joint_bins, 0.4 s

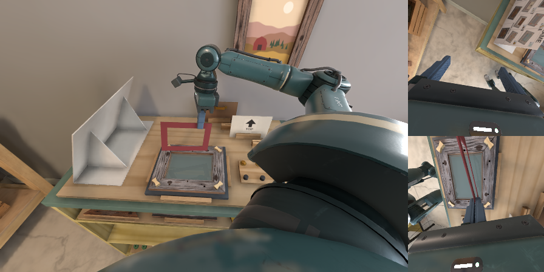R joints 71 77 -61 112 98 -95 -18, 393 -346 197, 1 17 -99, 79 -60 -9, 1. L joints 112 35 -79 59 96 -99 -6, 596 253 415, 29 -19 -94, -56 -83 -1, 110. Torso joints 448. Base. Head -45 42. Camera 88 -59 522, 52 -53 -67, -71 -71 0

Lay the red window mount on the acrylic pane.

124 93 118 110 140 103 145 0 128 128 128 129 128 128 129 255 128 128 128 128 128 128
